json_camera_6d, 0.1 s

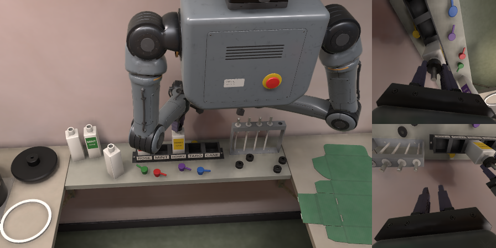R 182 -84 1561, -14 33 93, -96 18 -21, 24. L -36 6 1621, -8 68 73, -49 61 -62, 35. Base. Camera 1336, 1 -71 -70
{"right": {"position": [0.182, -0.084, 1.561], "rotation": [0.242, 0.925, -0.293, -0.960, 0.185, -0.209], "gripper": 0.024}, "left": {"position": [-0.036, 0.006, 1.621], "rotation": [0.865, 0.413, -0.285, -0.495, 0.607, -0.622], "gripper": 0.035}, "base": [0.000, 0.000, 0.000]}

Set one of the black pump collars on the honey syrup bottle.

{"right": {"position": [0.182, -0.084, 1.561], "rotation": [0.242, 0.925, -0.293, -0.960, 0.185, -0.209], "gripper": 0.024}, "left": {"position": [-0.036, 0.008, 1.623], "rotation": [0.606, 0.620, -0.498, -0.793, 0.424, -0.438], "gripper": 0.000}, "base": [0.000, 0.000, 0.000]}
